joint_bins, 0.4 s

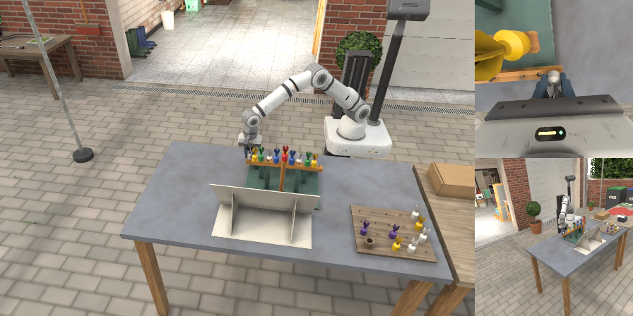R joints 60 45 74 0 61 -56, 388 -562 96, -1 0 -100, -5 -100 0, 25. Torso joints 422. Base. Camera 1704 -461 1126, -78 -10 -62, -12 99 -1

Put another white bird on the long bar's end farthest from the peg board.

128 131 129 128 124 128 40 128 128 128 128
